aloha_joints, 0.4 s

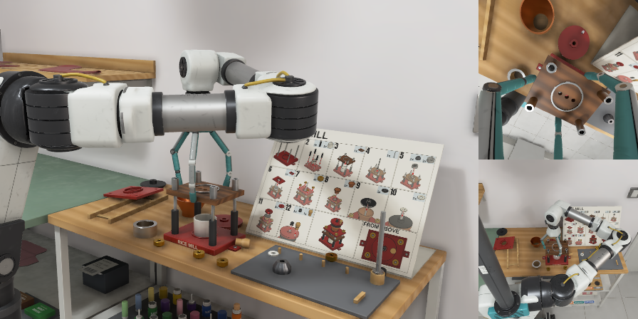R joints 96 60 -83 116 -85 99 -29, 426 -214 126, 0 -1 -100, -7 -100 1, 117, tips 0 -58 200, 60 34 199, -59 34 200. Torso joints 321. Base. Camera -531 -906 471, 83 50 -22, 52 -85 2
[1.684, 1.042, -1.441, 2.026, -1.482, 1.729, -0.510, 0.67, 0.000, -0.058, 0.200, 0.060, 0.034, 0.199, -0.059, 0.034, 0.200, 0.321, 0.000, 0.000, 0.000]

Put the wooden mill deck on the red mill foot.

[1.637, 1.054, -1.495, 2.043, -1.544, 1.655, -0.510, 0.58, 0.000, -0.054, 0.201, 0.022, 0.027, 0.198, -0.021, 0.026, 0.197, 0.321, 0.000, 0.000, 0.000]
